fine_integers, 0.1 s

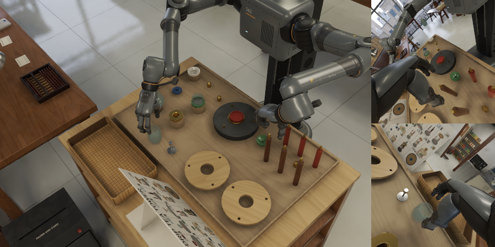R 734 54 115, 2 1 -100, 87 50 2, 70, tips 17 3 124, 28 90 125, 6 90 125, -13 40 67. L 460 412 202, 0 0 -100, 1 100 0, 71, tips 16 -3 124, 28 -90 125, 6 -90 124, -13 -40 66. Base. Camera 1092 943 1173, -33 -57 -75, -81 58 -9
73355,5411,11508,15730,27108,330,7041,1705,303,12393,2751,9001,12485,560,8988,12455,-1310,4022,6685,45996,41216,20204,105,31378,17,7070,1645,-293,12368,2751,-8994,12459,560,-9033,12424,-1312,-4030,6640,0,0,0

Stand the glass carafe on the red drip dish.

73405,5468,11008,15646,27102,321,7069,1715,284,12390,2743,9019,12484,560,9005,12457,-1312,4039,6744,45990,41226,20178,98,31381,19,6899,1639,-546,12370,2714,-8702,12459,560,-8736,12421,-1318,-4029,6651,13,0,1
